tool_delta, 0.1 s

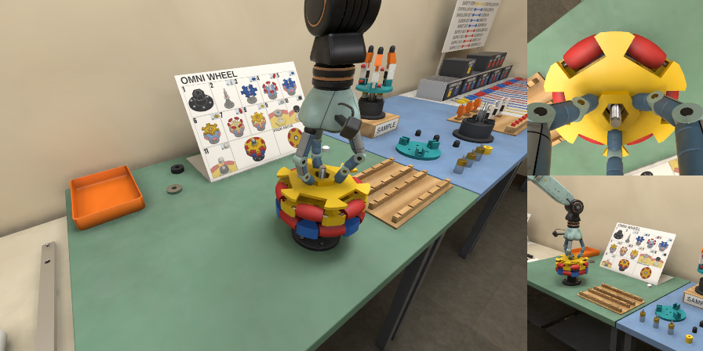R 100 230 393, 0 100 -1, -91 0 42, 43, tips 0 -29 146, 26 15 146, -25 14 146. Base. Camera 376, -1 51 86, 100 2 0

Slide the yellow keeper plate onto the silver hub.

R500499510500500500485t500512496i486490494m513492494 B500500500
